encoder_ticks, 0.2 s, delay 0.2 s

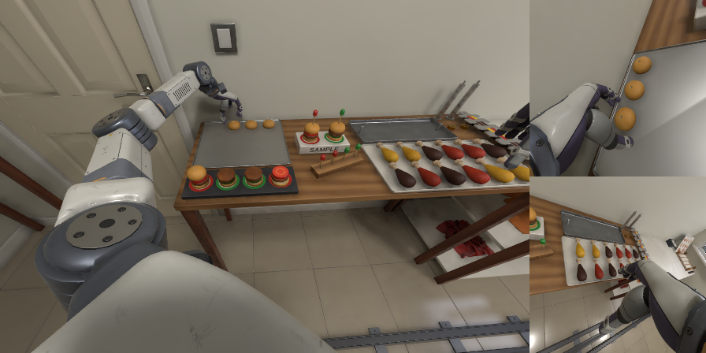R joints 98 34 -66 93 -114 97 -128, 614 -147 264, 0 0 -100, 100 0 0, 96, tips 15 -12 123, 21 106 124, 4 106 125, -13 107 122, -28 104 102. L joints 70 68 -57 56 89 -63 -22, 609 616 65, -1 -1 -100, -100 7 1, 72, tips 15 -3 125, 23 -90 125, 6 -90 125, -10 -40 66, -21 -39 59. Torso joints 622. Base. Head 38 47. Camera 114 49 473, 54 42 -73, 61 -79 0
3160,2438,1291,3103,754,3146,591,96,15,-12,123,21,106,124,4,106,125,-13,107,122,-28,104,102,2841,2827,1401,2684,3064,1331,1803,72,15,-3,125,23,-90,125,6,-90,125,-10,-40,66,-21,-39,59,622,0,0,2048,2477,2582

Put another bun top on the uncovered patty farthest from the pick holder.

3159,2439,1292,3103,754,3146,591,96,15,-12,123,21,106,124,4,106,125,-13,107,122,-28,104,102,2840,2795,1402,2629,3058,1348,1769,72,15,-3,125,23,-90,125,6,-91,125,-10,-40,66,-21,-39,59,622,0,0,2048,2477,2582
